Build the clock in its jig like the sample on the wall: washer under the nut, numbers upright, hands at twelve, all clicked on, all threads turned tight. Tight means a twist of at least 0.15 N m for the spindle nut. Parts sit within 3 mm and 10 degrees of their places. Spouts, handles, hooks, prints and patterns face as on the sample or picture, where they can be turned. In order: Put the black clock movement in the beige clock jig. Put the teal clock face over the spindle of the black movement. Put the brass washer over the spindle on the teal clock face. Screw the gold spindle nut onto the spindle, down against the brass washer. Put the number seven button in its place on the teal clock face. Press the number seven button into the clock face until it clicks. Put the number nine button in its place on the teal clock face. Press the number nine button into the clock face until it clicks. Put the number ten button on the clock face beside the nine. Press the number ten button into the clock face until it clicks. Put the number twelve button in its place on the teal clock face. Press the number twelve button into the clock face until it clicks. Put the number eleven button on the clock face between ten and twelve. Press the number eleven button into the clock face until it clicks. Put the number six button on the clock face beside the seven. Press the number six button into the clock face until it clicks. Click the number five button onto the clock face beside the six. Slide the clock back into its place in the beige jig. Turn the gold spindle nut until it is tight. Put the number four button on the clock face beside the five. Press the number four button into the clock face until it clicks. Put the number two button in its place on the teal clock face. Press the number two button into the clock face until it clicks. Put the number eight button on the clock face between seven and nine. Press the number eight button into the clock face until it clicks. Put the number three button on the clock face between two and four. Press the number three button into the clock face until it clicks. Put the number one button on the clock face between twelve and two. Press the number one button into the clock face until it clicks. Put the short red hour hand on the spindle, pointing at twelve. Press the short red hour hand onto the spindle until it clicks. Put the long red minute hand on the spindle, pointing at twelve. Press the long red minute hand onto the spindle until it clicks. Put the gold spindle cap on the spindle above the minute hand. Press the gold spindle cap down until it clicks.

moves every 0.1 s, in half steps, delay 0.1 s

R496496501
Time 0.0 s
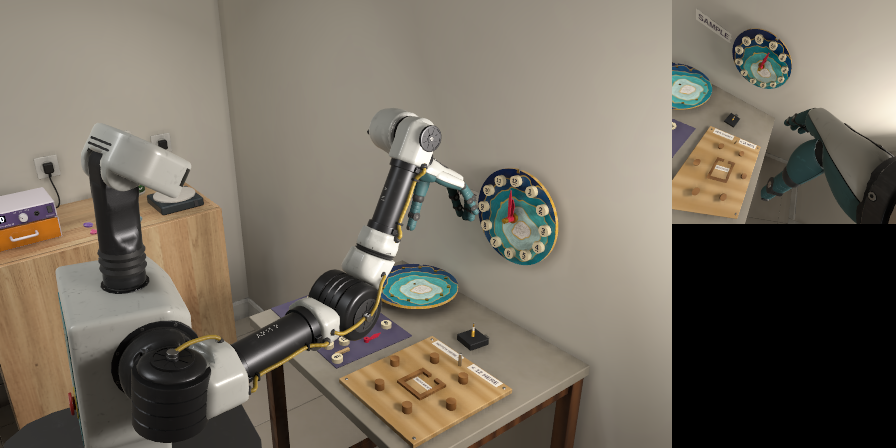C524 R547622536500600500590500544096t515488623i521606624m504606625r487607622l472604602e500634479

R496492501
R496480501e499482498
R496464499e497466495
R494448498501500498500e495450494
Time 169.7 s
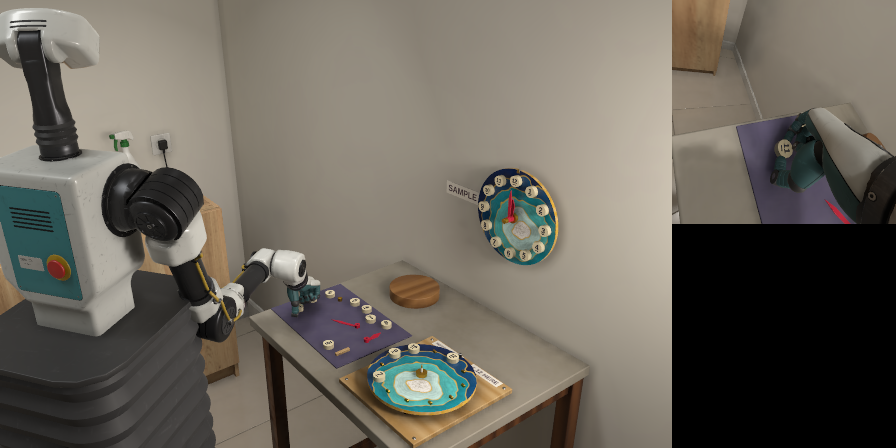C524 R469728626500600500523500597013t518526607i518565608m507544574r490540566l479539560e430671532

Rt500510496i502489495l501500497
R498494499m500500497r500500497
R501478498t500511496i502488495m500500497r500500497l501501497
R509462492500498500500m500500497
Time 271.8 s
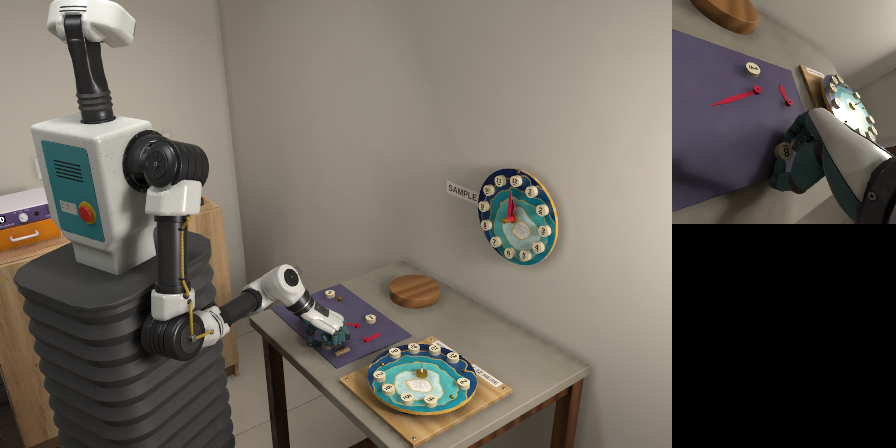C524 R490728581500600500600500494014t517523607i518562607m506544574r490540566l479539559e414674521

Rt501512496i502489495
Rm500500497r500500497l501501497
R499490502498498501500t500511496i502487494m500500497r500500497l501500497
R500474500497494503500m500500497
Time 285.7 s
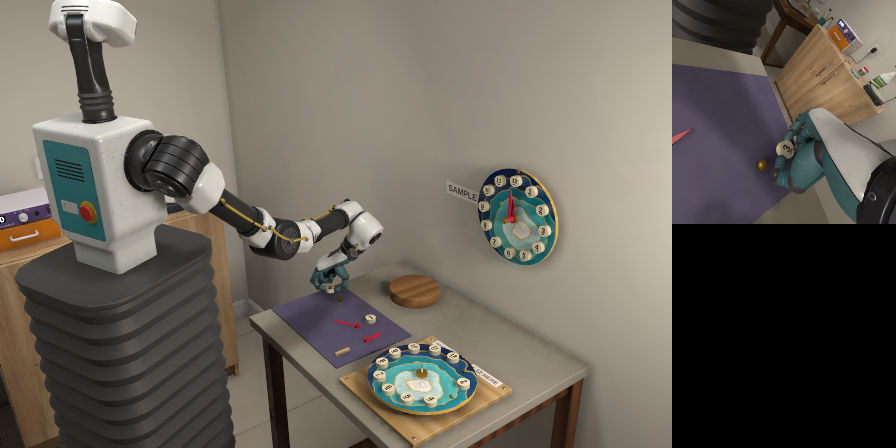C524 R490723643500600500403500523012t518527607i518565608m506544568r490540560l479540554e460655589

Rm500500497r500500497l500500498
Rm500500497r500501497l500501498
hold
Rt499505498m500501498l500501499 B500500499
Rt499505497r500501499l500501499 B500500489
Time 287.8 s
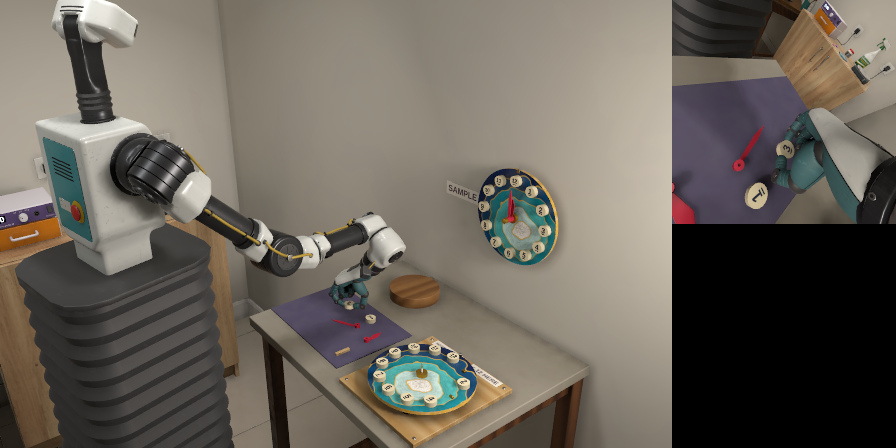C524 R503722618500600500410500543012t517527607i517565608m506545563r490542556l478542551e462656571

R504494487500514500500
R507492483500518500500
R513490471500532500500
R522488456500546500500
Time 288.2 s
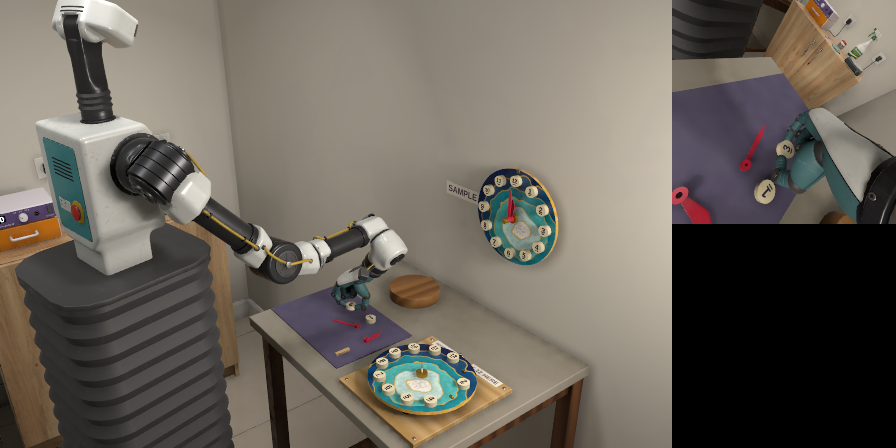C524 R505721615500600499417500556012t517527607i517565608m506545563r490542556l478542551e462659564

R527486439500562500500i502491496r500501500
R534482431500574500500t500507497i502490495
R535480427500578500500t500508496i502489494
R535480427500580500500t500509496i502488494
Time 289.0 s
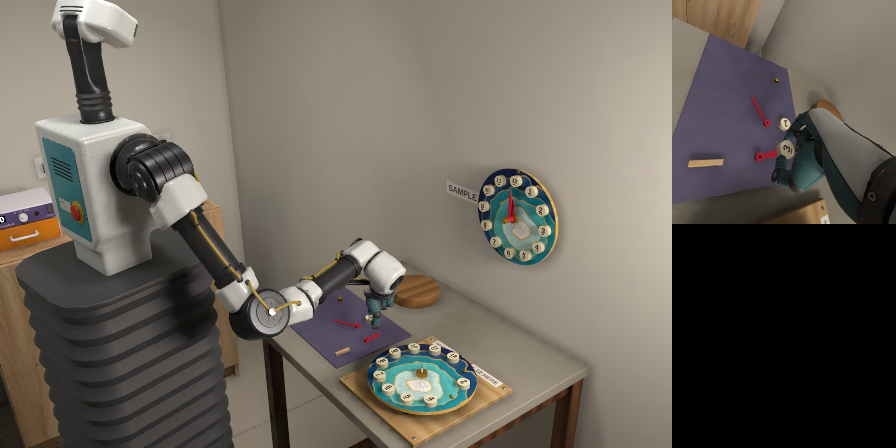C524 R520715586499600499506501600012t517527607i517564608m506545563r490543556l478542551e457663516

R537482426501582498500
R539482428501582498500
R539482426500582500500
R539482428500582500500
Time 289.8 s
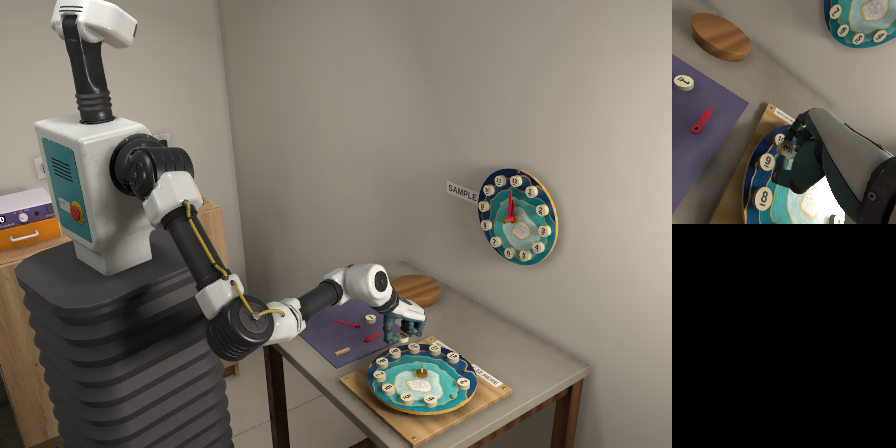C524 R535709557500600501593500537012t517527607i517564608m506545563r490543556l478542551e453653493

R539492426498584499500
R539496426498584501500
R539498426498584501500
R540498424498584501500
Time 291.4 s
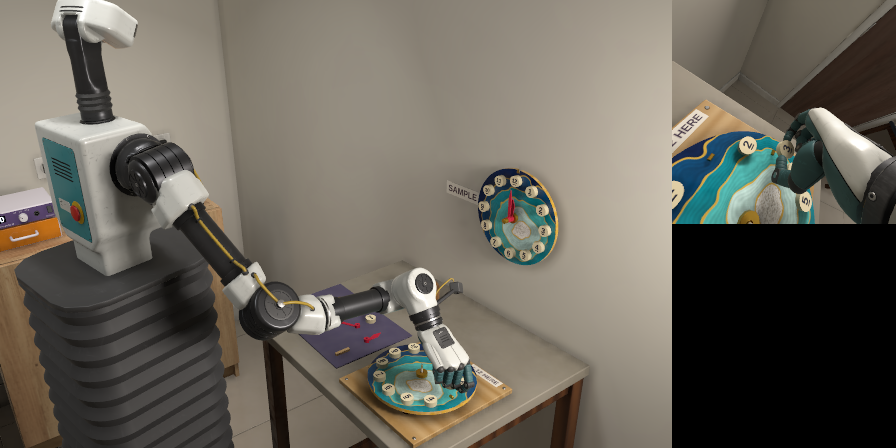C524 R555712520501600500554500416012t517527607i519564608m506545562r490543556l478542551e464656512

R504522501500504500500
R502530501500504500500
R499528502
R498522501500502500500t500505497i500492496
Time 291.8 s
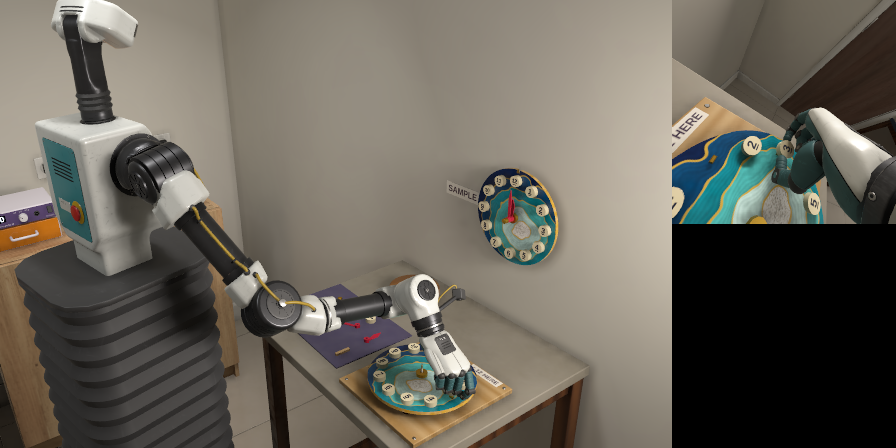C524 R555717520500600500552500415012t517527607i519564608m506545562r490543556l478542551e464658517

R498514499
hold
Rt500506497i502491495
hold
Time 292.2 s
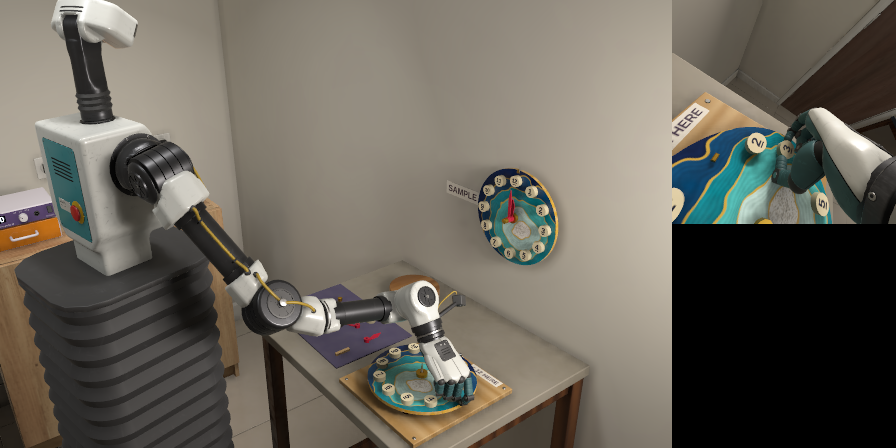C524 R555719520500600500552500415012t517527607i517565608m506545562r490543556l478542551e465659518

Ri502491496
hold
Rt500503499i501495498
Rt500499500i499500500
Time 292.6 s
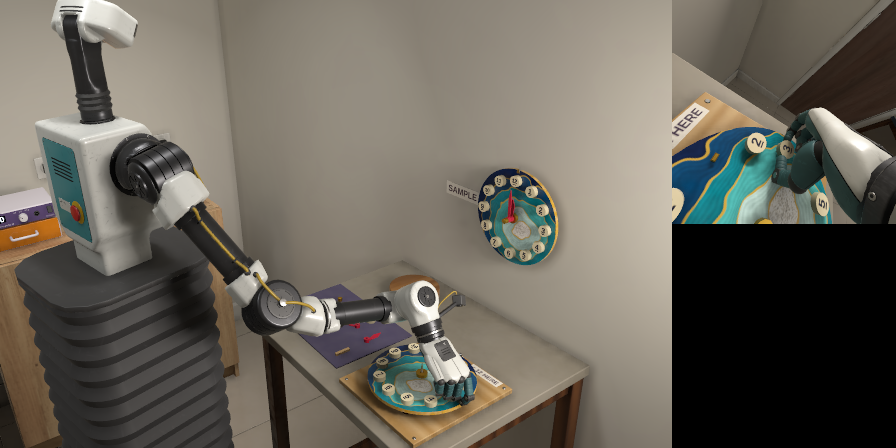C524 R555719520500600500552500415012t517527607i518564608m506545562r490543556l478542551e465659518

R500494500t500498500i500502500
R498490501t499495501i499505500
R498484501t499493500i499508500m500499503r500499502l500499501
R498480501t500494499m500499506r501497503l501497503
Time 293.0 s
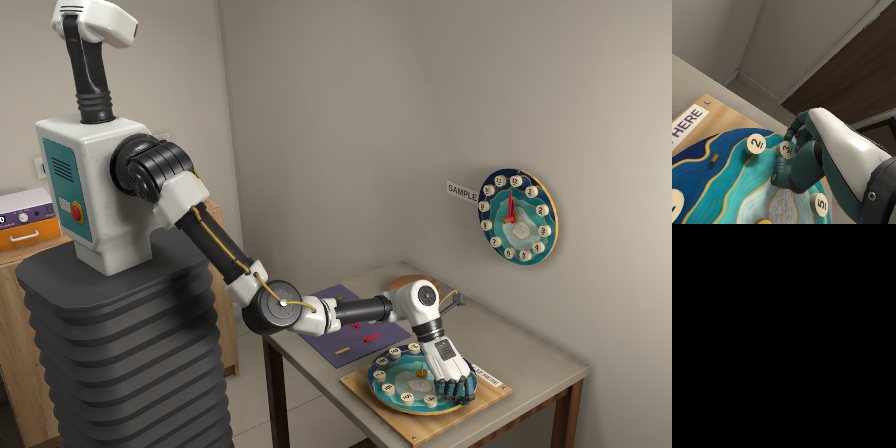C524 R555718520500600500552500415019t516522608i517569608m506545563r490543556l478542551e465658517

R501478498t500498499m500500507r500499505l500499504
R502484492m500500506r500499503l500499503
R507488483m500500506r500500502l501499506
R511494476t500501500m500499505r500501504
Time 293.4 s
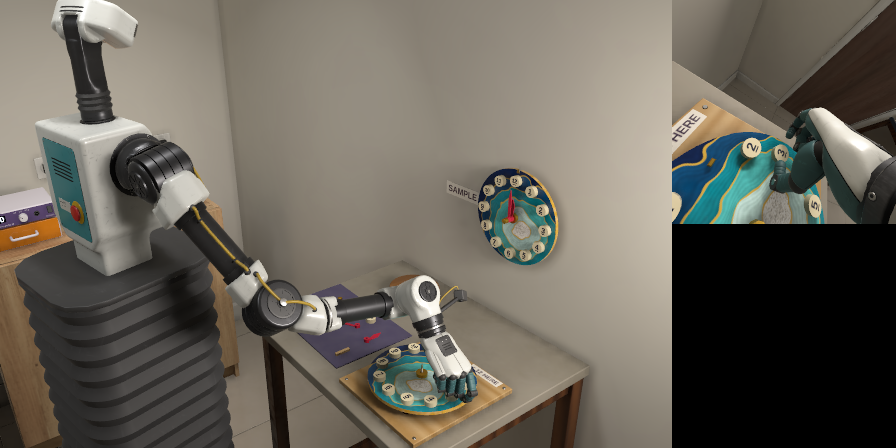C524 R556716518500600500552500415023t516520607i517573608m506544571r490541561l478540555e465657516

R511496476r500501504
R507500483
R502506492500500500500r500500502
R501516498r500499501
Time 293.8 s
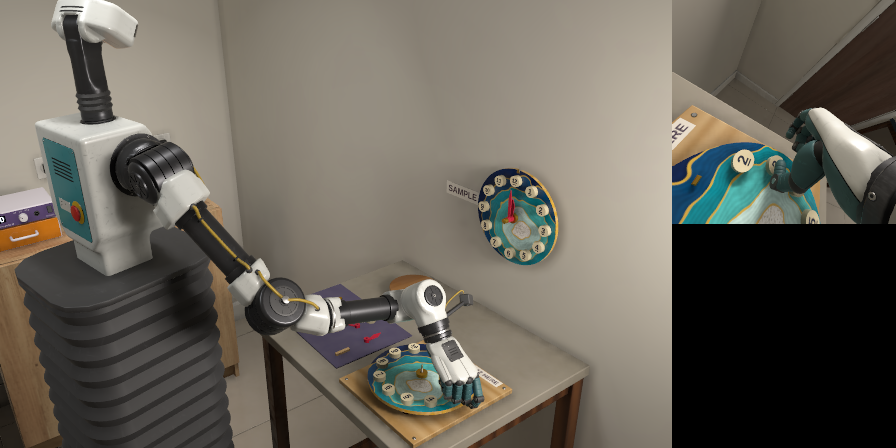C524 R558717515500600500552500415022t516521607i517573608m506543574r490542565l479539559e467656515

R498522501
R496528501r500499501
R496530499499500502500t502500501r500499501
R494530498t503499502
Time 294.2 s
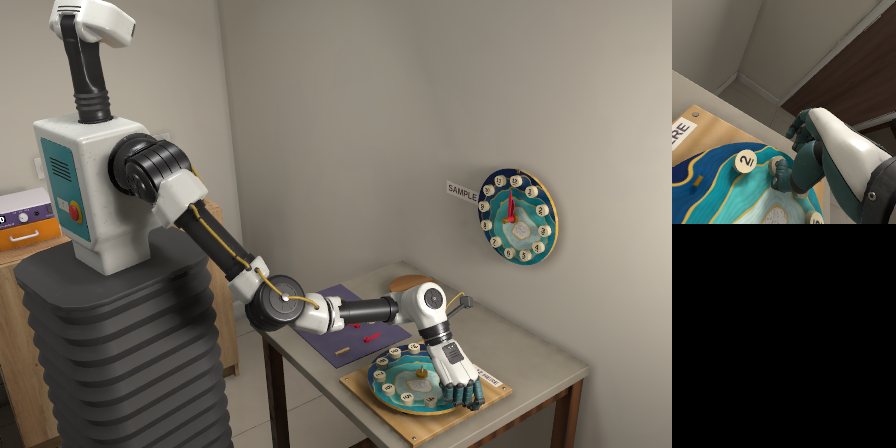C524 R559718515500600501552500415021t514522605i517573608m506543574r490541566l479539559e467656518

hold
R495528496t504498503
hold
R495526496t505498504
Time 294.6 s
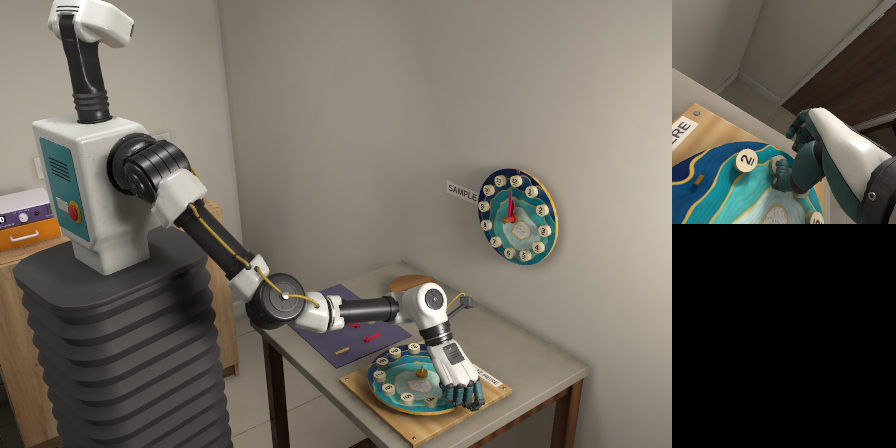C524 R559718515500600502553501415021t515522605i517573608m506543574r490540566l479539559e468656518

R495512496t505498504
R495498496
R496486499t505498504
R497478503
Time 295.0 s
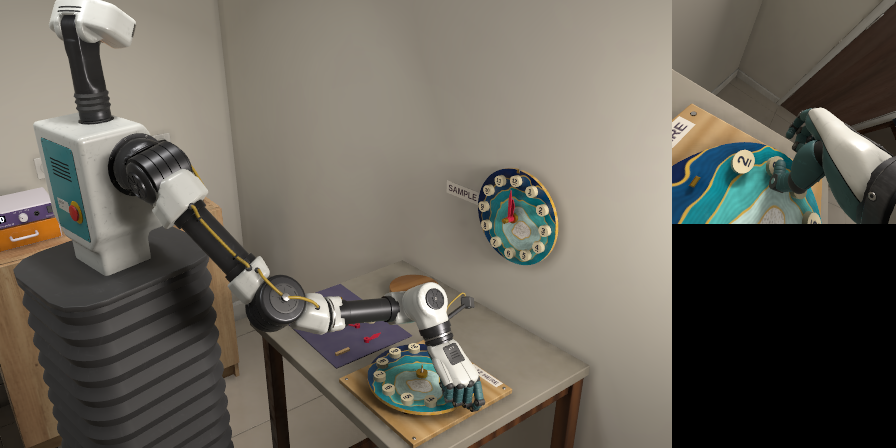C524 R559717514499600501552502415023t518520608i517573608m506543574r490540566l479539559e467655516

R492468514t502500501
R486464527t498501499
R474466553498498499500t497501498
R461474578500498500500t497501498
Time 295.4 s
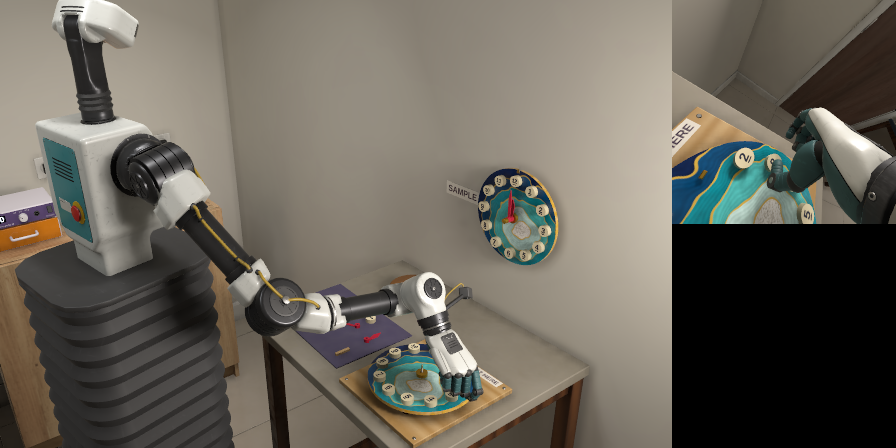C524 R556711519500600500552500415023t518520608i517573608m506543574r490540566l479539559e466656514

R453482601500498500500
R450488610500496500500
R447492618
R447496620500496500500
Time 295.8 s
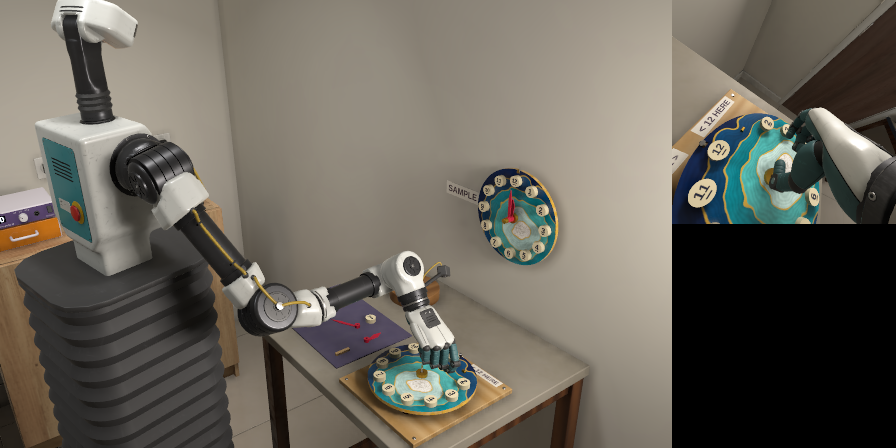C524 R547709541500600500554500416022t517521607i517573608m506543574r490540566l479539559e460663525

R447502620
R447508620500496500500
R447512618
R447514613499496502500
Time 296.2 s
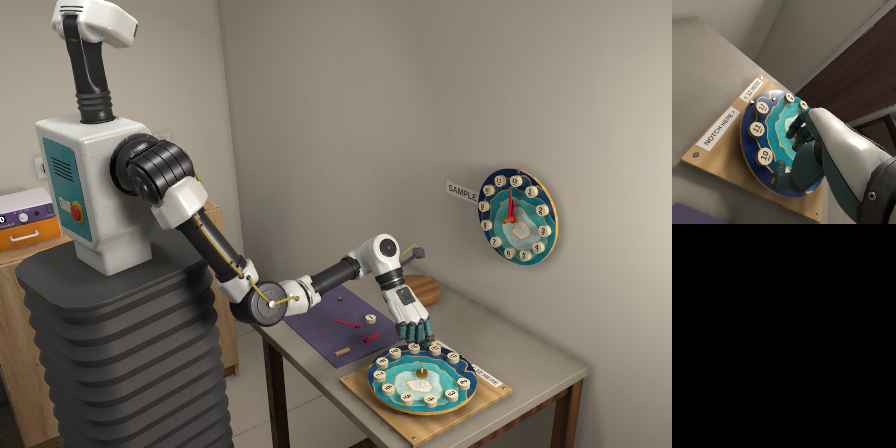C524 R537710565500600500556500417022t517521607i517573608m506543574r490540566l479539559e453669544

R446516615
R445518617502496501500
R446518615
R446518615500496500500
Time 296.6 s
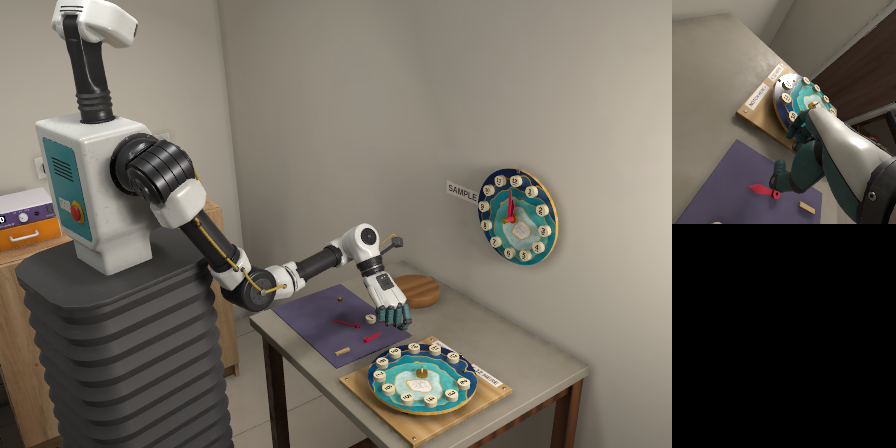C524 R526714588499600500558500418022t517521607i517573608m506543574r490540566l479539559e445669563

R450516608
R456514595500498500500
R466516569502498499500
R479516542
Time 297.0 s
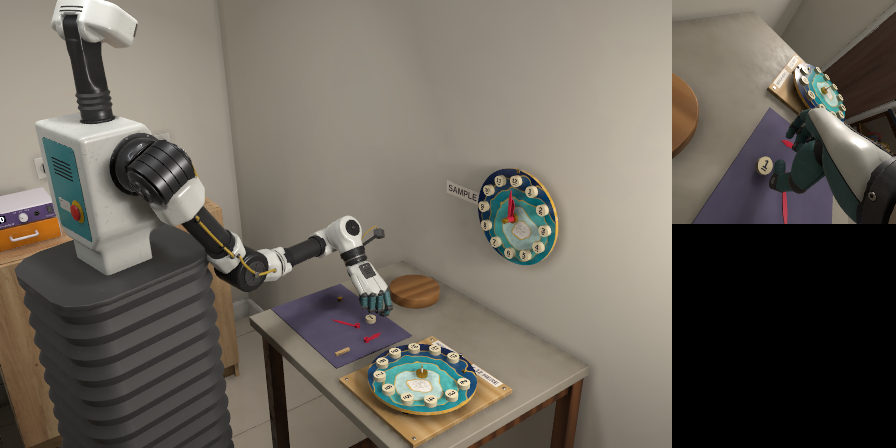C524 R518718607499600500559500419022t517521607i517573608m506543574r490540566l479539559e441665577

R488512517
R496502507
hold
hold
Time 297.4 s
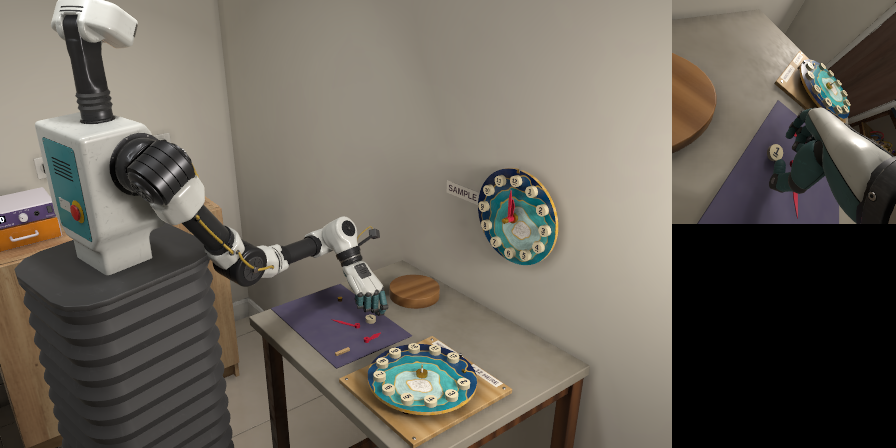C524 R517720610500600500559501420022t517521607i517573608m506543574r490540566l479539559e440664578

hold
R496512499
R496530499498500499500
R496540499
R496536499
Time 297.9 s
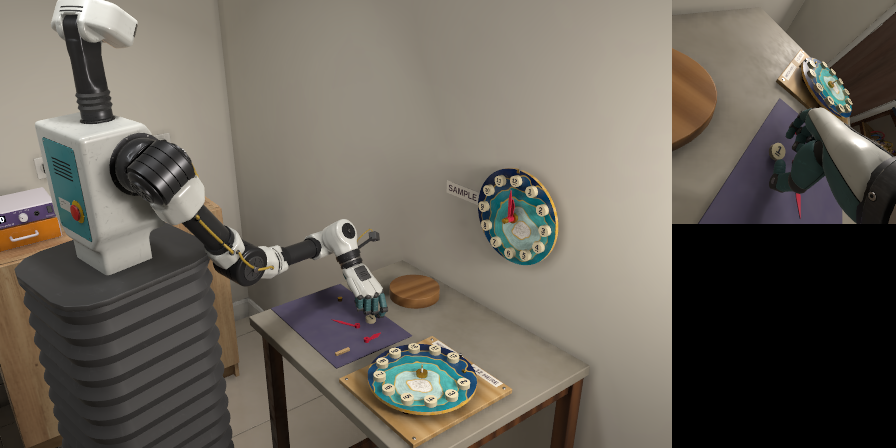C524 R517724610500600500559500420022t517521607i517573608m506543574r490540566l479539559e441663579

R496522499
hold
hold
Rt500505499i500495500
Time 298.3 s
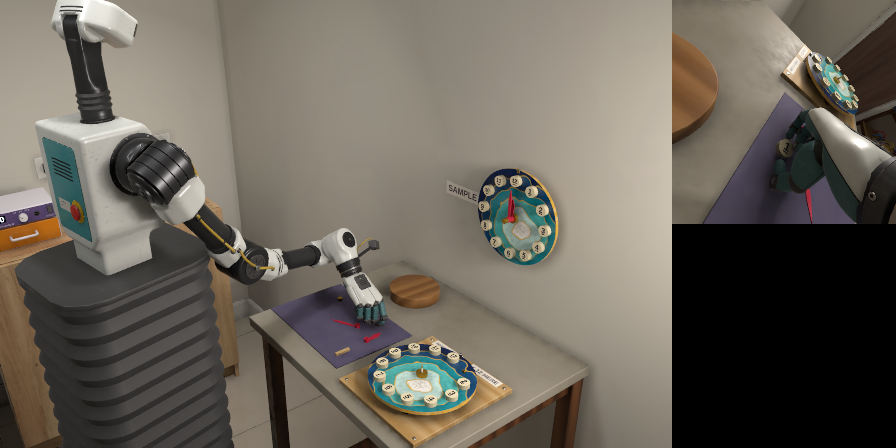C524 R517728609500600500559500420022t517521607i517573607m506543574r490540566l479539559e441663579

hold
hold
Rt500502500i500495500
hold
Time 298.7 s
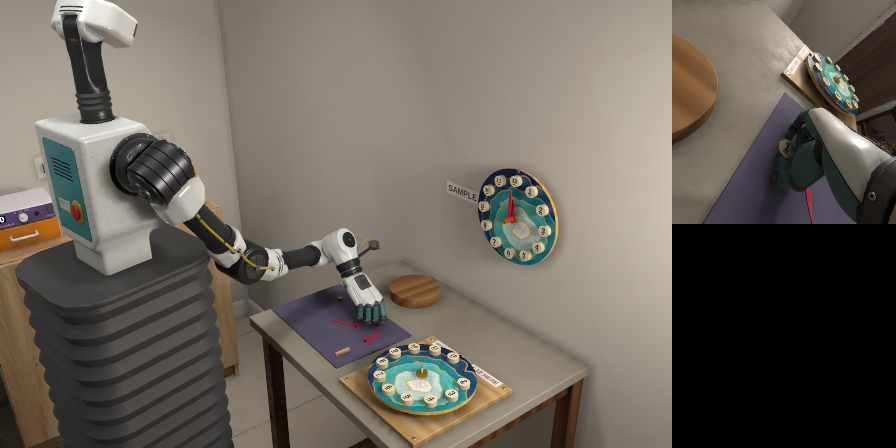C524 R517728609500600500559500420016t517525606i517569607m506543574r490540566l479539559e441663579

Rt500501500i500496500
Rt501502500i501496500
Rt500499500i500500501
Rt500503499i500496499m500500499r500500499
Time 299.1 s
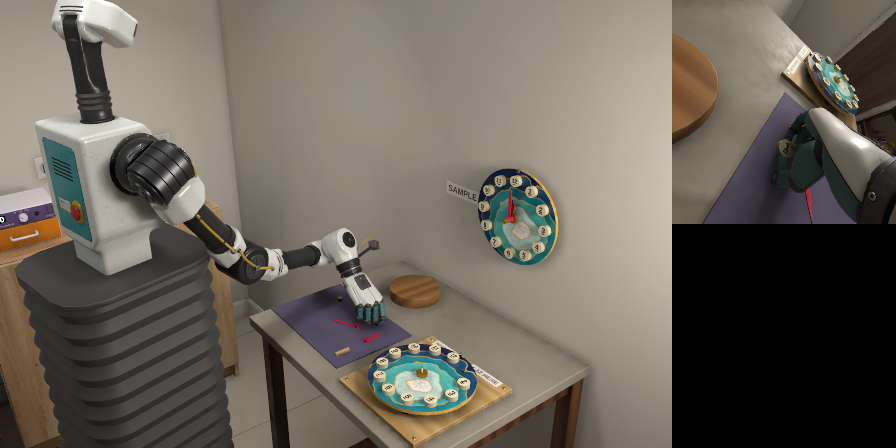C524 R517728609500600500559500420013t517526606i518566607m506543574r490540566l479539559e441663579

Rt500507497i501492497m500500497r500500497l500500498
R498496499t501511496i502490495l501500497
R501482498500498500500m500500497r500500497
R505466491500494500500t501511496i502488495m500500497r500500497l501501497
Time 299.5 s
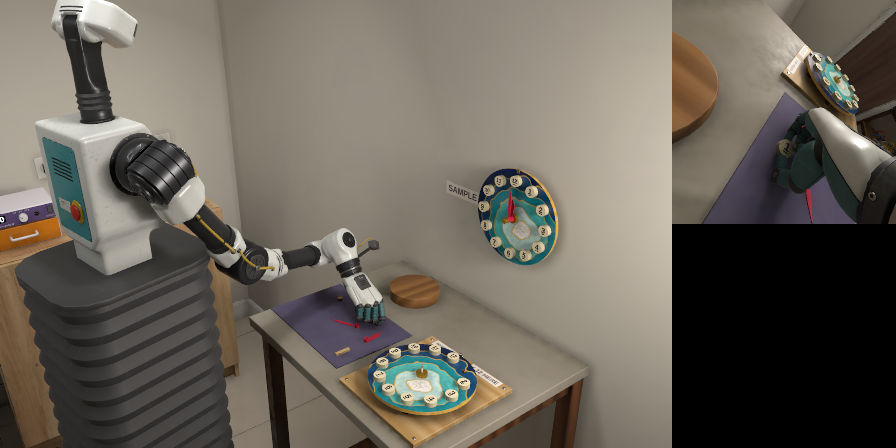C524 R516728609500600500560500420011t517527606i518565607m506543571r490540564l479539557e441663579

R522456469500478500500m500500497r500500497
R538456443500462500500m500500497r500500497l500500498
R556460419501446498500m500500497r500500497l500500498
R566462407501436498500
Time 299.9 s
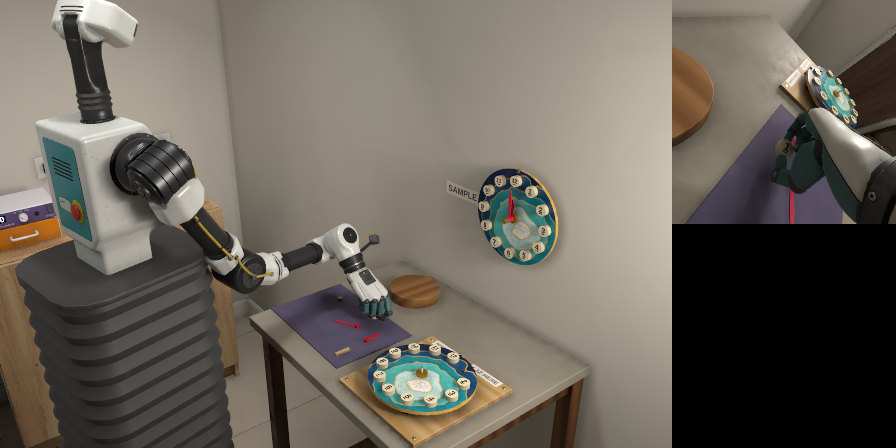C524 R522721602499600500573500432011t517528606i517565608m506543568r490540560l479539554e440669567

R570464402500432500500m500500497r500501497l500501498
R570466402500432500500
R570472402500432500500
R570476402501432498500m500501498r499501499l500501499
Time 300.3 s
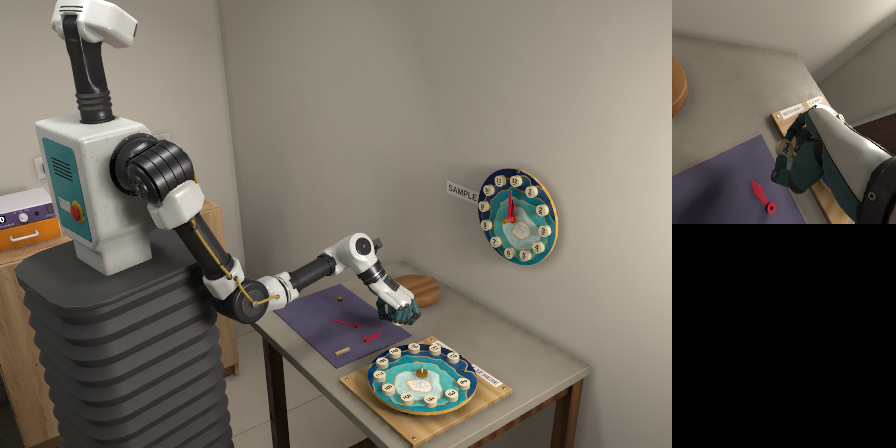C524 R536715582499600500596500472011t517528606i517565608m506543565r490541557l479540552e447672540

R570478400501432498500
R568482401500432500500
R568484401500432500500m500501499r500501499l500501499
R567486403502434501500
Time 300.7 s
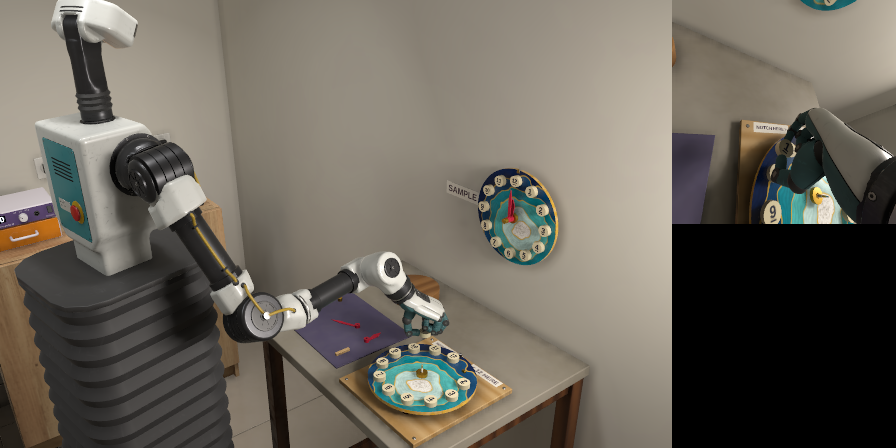C524 R551711562500600499598500519012t517528606i517565608m506544563r490542557l478541551e459660512

R562486412502440501500
R557486423502448501500
R543496442501460498500
R529508461501474498500
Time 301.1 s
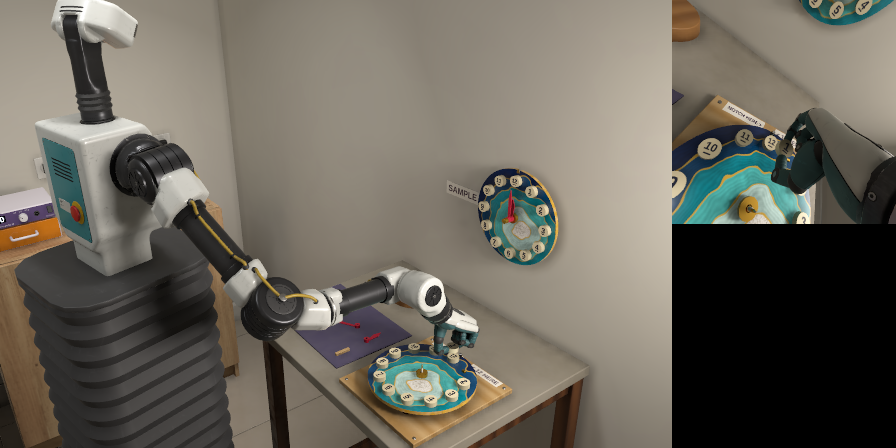C524 R563709545499600500583501556012t517528606i517565608m506545562r490542556l478542551e470647504

R510512482500486500500
R502504494500494500500
hold
hold
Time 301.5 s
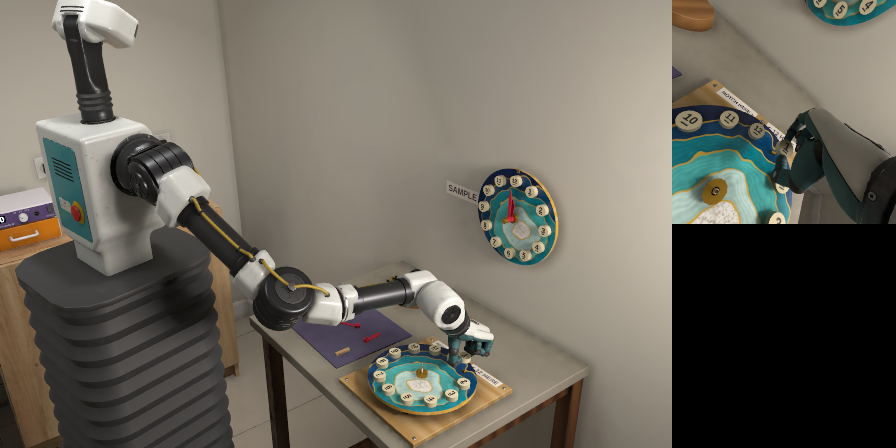C524 R566712541500600500577500563012t517528606i517565608m506545562r490542556l478542551e472646506

hold
hold
hold
R497496503
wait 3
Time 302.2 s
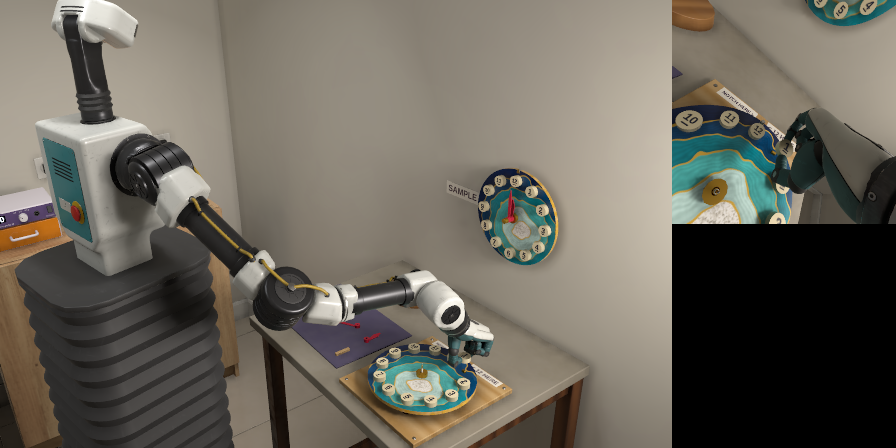C524 R566712541500600500578500563012t517528606i517565608m506545562r490542556l478542551e472646506

hold
R496496501
hold
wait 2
R498508501500496500500
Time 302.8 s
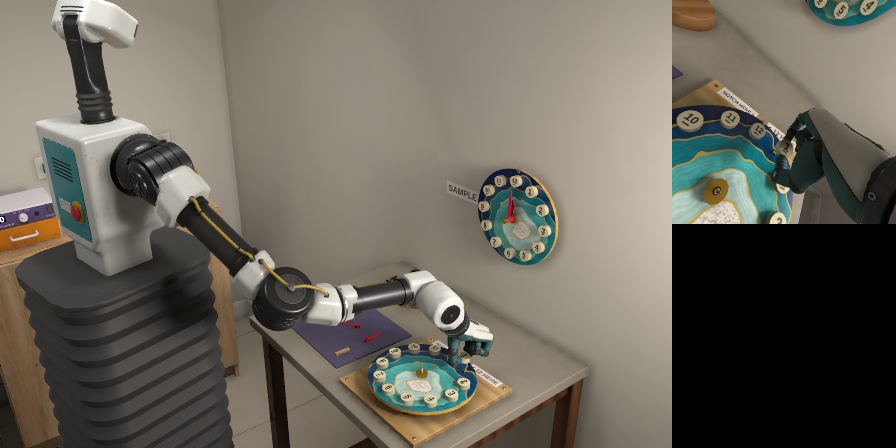C524 R566712541500600500578500563012t517528606i517565608m506545562r490542556l478542551e471646506

R498520501500494500500
R498530501500494500500
R498528499
R498522501
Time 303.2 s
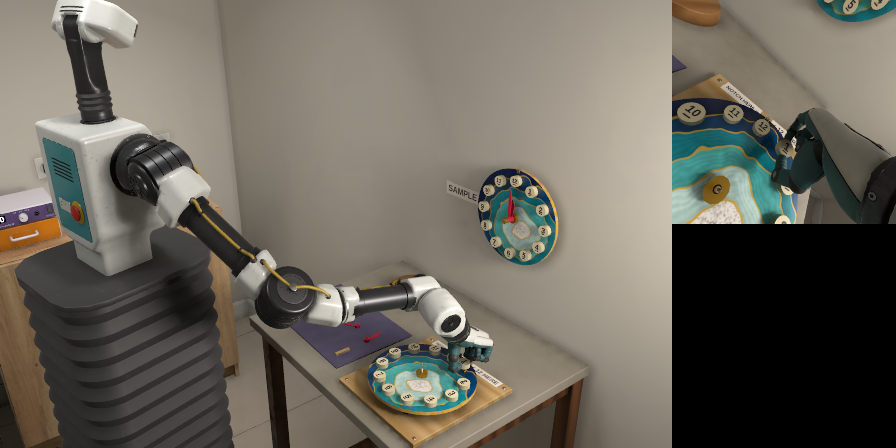C524 R566717541500600500575501566012t517528606i517565608m506545562r490542556l478542551e472648510

R498514501
hold
hold
hold
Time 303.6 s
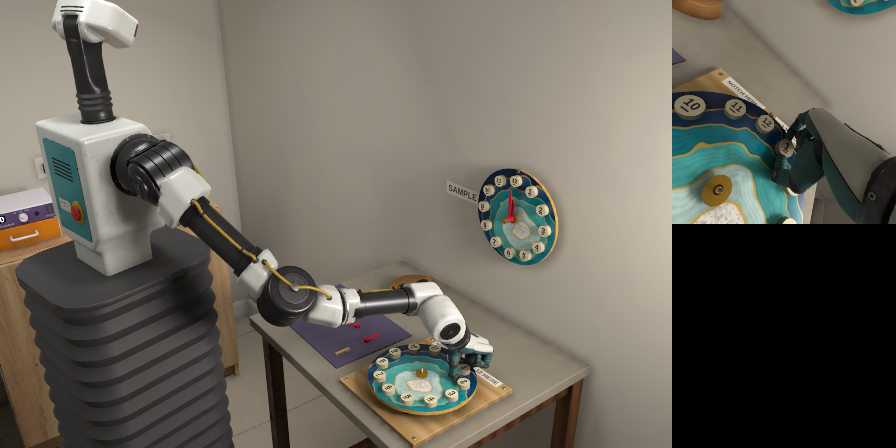C524 R566720541500600500575500566012t517528606i517565608m506545562r490542556l478542551e473649512

Rt500505498i501493497
R496494501t500499500i500499500
R496490501t500498500i500502500
R498486501t499495500i499504500
R498482501t499493501i499508499m500499503r500499502l500499501
R498480501t499494500m500499506r500497503l501497503
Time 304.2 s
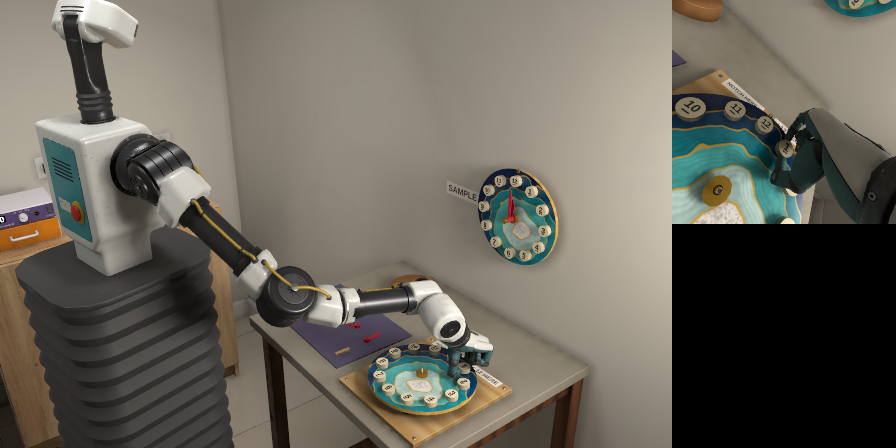C524 R566718541500600500575500566019t517523607i517569608m506545563r490542556l478542551e472648511

R501480504t500497500i500504500r500499506l500499504
R507484511t500500499m500500506r500499504l500499503
R516490517m500500506r500500503l500499506
R518496522r500500502
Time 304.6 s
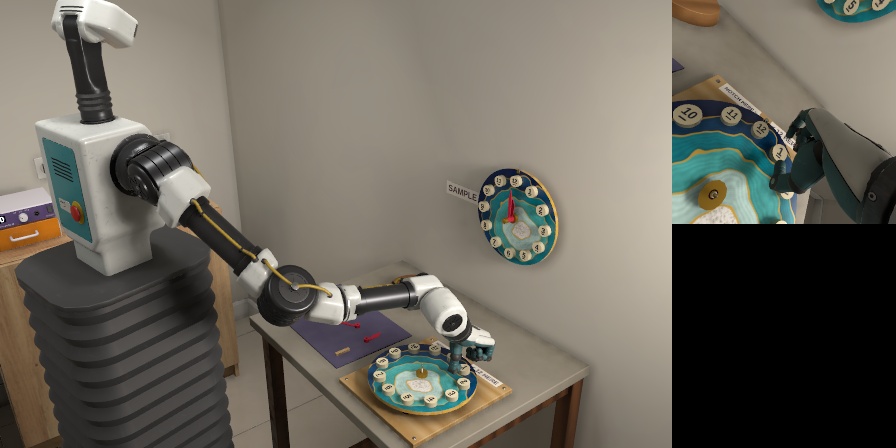C524 R568716543500600500575500566023t517521606i517573608m506544571r490540561l478540555e474648513

R514498521501498498500m500500503r500500502
R506502514m500500502r500500502
R501510504r500500502
R498518501r500500502
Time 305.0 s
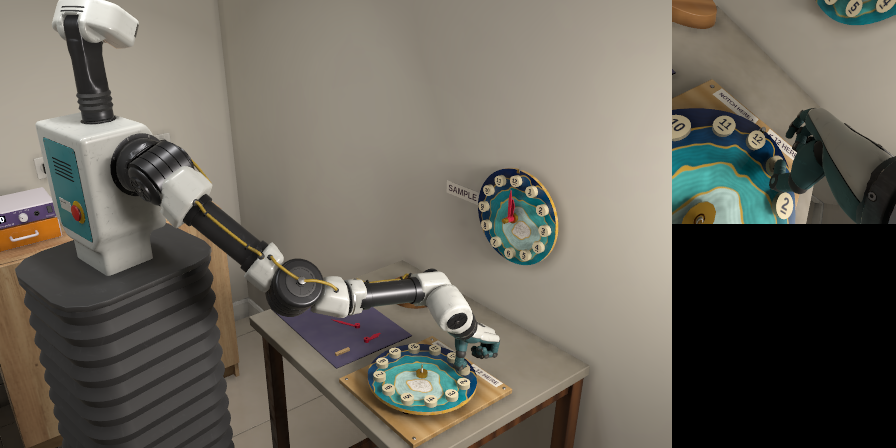C524 R570717546500600500575500566023t517521606i517573608m506544574r490540564l478539559e476648519

R496522501r500500502
R496528501
R496530501t500500502
hold
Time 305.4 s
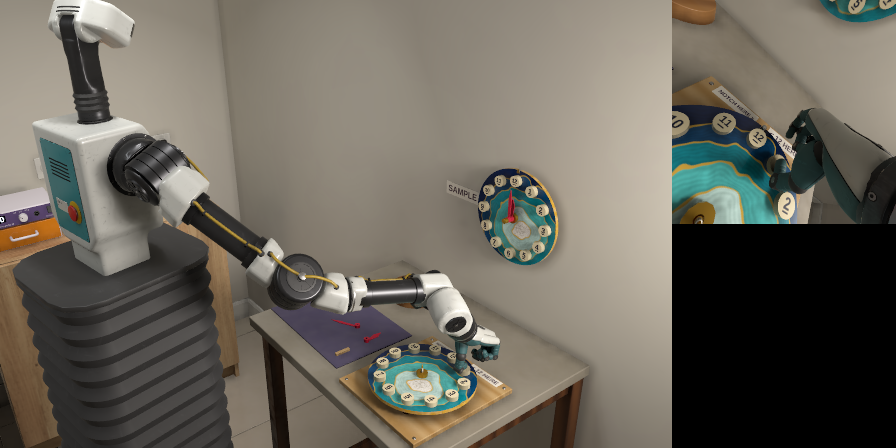C524 R570718545501600499575500566022t517522605i517573608m506544574r490540566l478539559e478647523

Rt499499503
hold
R494528505504500501500t498499503
hold
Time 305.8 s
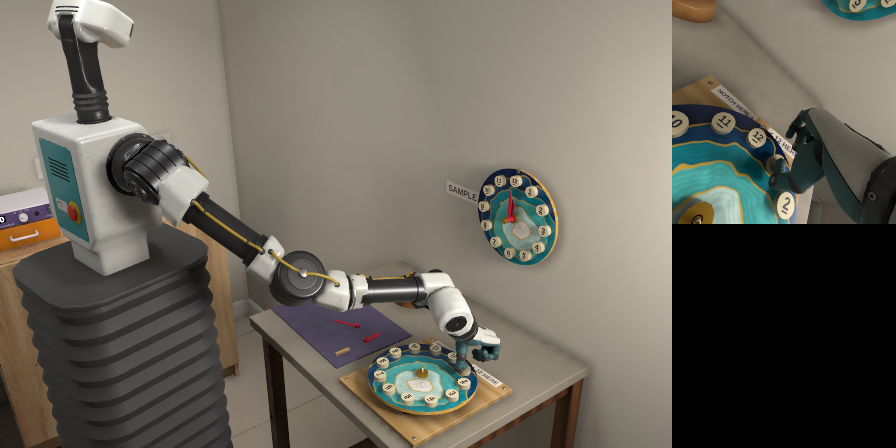C524 R571718545500600499575501566022t518522605i517573608m506544574r490540566l478539559e479646524

Rt497498504
hold
R493518502t499504502i500495500
R493504502
